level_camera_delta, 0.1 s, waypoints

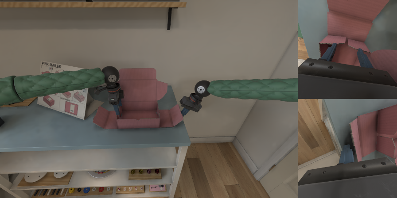R 196 544 589, -42 91 0, -91 -42 -1, 0. L -173 484 585, 7 100 1, -2 -1 100, 65. Base. Head -2 35. Camera 567, 0 58 81, 100 0 0

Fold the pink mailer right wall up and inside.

R489503505499500499500 L500504499498500500499 B500500500 E499500
